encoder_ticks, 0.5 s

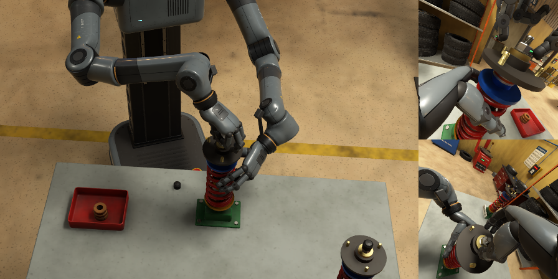R joints 74 30 -50 85 62 -74 23, 666 46 367, 0 -1 -100, 77 63 -1, 44, tips 17 17 123, 26 77 125, 6 77 125, -13 40 66. L joints 33 22 -13 80 81 -60 18, 663 42 232, -24 -85 -47, -96 28 -2, 96, tips 17 13 122, 29 -107 123, 6 -107 125, -13 -40 67. Torso joints 660. Base. Camera 1735 -347 1725, -61 20 -77, 27 96 3
2885,2393,1479,3012,2751,1208,2313,44,17,17,123,26,77,125,6,77,125,-13,40,66,2428,2296,1901,2962,2966,1368,2256,96,17,13,122,29,-107,123,6,-107,125,-13,-40,67,660,0,0,2048

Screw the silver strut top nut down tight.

2874,2407,1482,3043,2745,1199,2330,27,17,23,123,26,67,125,6,67,125,-13,40,66,2428,2296,1901,2963,2966,1368,2256,96,17,13,122,29,-107,124,6,-108,124,-13,-40,67,660,0,0,2048
